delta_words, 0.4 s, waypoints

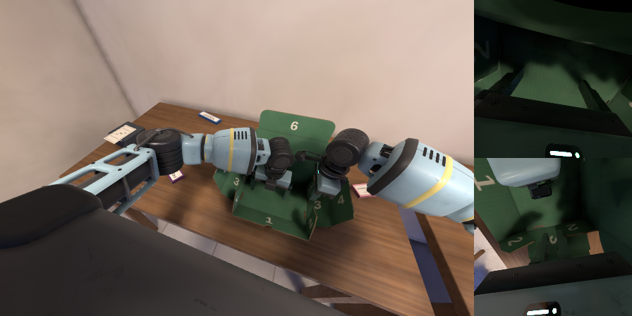R 250 462 260, -2 100 -2, 31 2 95, 16. L 119 527 308, 0 100 1, 94 0 -34, 109. Base. Head 20 48. Camera 542, 0 74 67, 100 0 0

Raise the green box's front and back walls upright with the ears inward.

R left 1 up 39 near 20 tipaway 1 cw 1 open 62 L left 2 down 11 tipaway 0 open 1 B500500500
